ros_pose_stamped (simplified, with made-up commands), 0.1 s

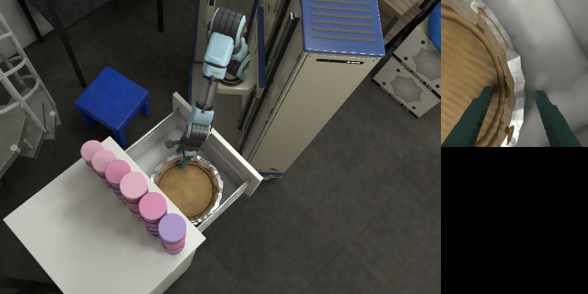R 576 -330 960, 9 -23 -97, -98 -17 -5, 58. Camera 1105 -323 2503, -35 9 -93, -1 99 10
pose: {position: {x: 0.5757, y: -0.3297, z: 0.9602}, orientation: {x: 0.758, y: -0.640, z: 0.108, w: 0.060}}
gripper: {position: 0.0580}

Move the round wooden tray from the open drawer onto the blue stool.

pose: {position: {x: 0.5758, y: -0.3307, z: 0.9545}, orientation: {x: 0.758, y: -0.640, z: 0.107, w: 0.060}}
